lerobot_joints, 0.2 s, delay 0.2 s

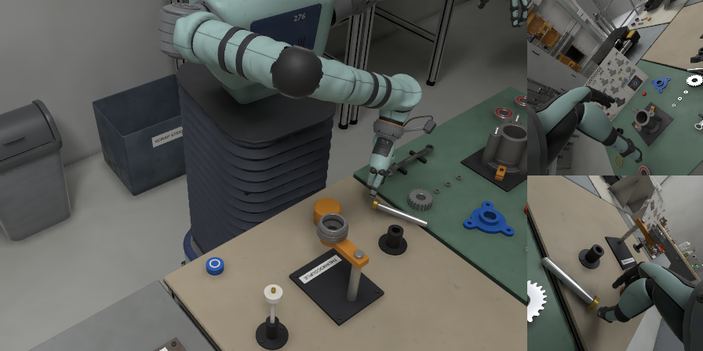R joints 110 11 -101 86 -135 118 -63, 448 34 65, 0 0 -100, 50 -87 0, 26, tips 13 13 105, 13 66 105, 5 37 63. L joints -8 96 59 121 132 -110 70, 372 389 350, 0 0 -100, -100 0 0, 81, tips 13 10 103, 18 -89 104, 3 -90 105. Torso joints 210. Base. Camera 1123 -684 925, -64 40 -66, 53 85 1
{"right_j1.pos": 109.8, "right_j2.pos": 11.2, "right_j3.pos": -100.7, "right_j4.pos": 85.9, "right_j5.pos": -134.9, "right_j6.pos": 118.0, "right_j7.pos": -63.5, "right_grip.pos": 32, "right_thumb_x.pos": 12.5, "right_thumb_y.pos": 12.9, "right_thumb_z.pos": 104.6, "right_index_x.pos": 12.7, "right_index_y.pos": 65.8, "right_index_z.pos": 104.9, "right_middle_x.pos": 5.2, "right_middle_y.pos": 36.7, "right_middle_z.pos": 62.8, "left_j1.pos": -8.4, "left_j2.pos": 95.6, "left_j3.pos": 58.5, "left_j4.pos": 121.4, "left_j5.pos": 132.0, "left_j6.pos": -110.2, "left_j7.pos": 70.1, "left_grip.pos": 100, "left_thumb_x.pos": 12.7, "left_thumb_y.pos": 10.3, "left_thumb_z.pos": 103.3, "left_index_x.pos": 17.8, "left_index_y.pos": -89.0, "left_index_z.pos": 104.3, "left_middle_x.pos": 3.5, "left_middle_y.pos": -89.5, "left_middle_z.pos": 105.2, "t1.pos": 210.4, "forward.pos": 0.0, "left.pos": 0.0, "turn_left.pos": 0.0}

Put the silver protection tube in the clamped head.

{"right_j1.pos": 106.6, "right_j2.pos": 8.7, "right_j3.pos": -102.4, "right_j4.pos": 82.8, "right_j5.pos": -136.1, "right_j6.pos": 115.6, "right_j7.pos": -62.1, "right_grip.pos": 32, "right_thumb_x.pos": 12.5, "right_thumb_y.pos": 13.1, "right_thumb_z.pos": 104.6, "right_index_x.pos": 12.6, "right_index_y.pos": 65.9, "right_index_z.pos": 104.9, "right_middle_x.pos": 5.2, "right_middle_y.pos": 35.9, "right_middle_z.pos": 62.3, "left_j1.pos": -8.4, "left_j2.pos": 95.6, "left_j3.pos": 58.5, "left_j4.pos": 121.3, "left_j5.pos": 132.0, "left_j6.pos": -110.2, "left_j7.pos": 70.1, "left_grip.pos": 100, "left_thumb_x.pos": 12.7, "left_thumb_y.pos": 10.3, "left_thumb_z.pos": 103.3, "left_index_x.pos": 17.8, "left_index_y.pos": -89.0, "left_index_z.pos": 104.3, "left_middle_x.pos": 3.5, "left_middle_y.pos": -89.5, "left_middle_z.pos": 105.2, "t1.pos": 210.4, "forward.pos": 0.0, "left.pos": 0.0, "turn_left.pos": 0.0}
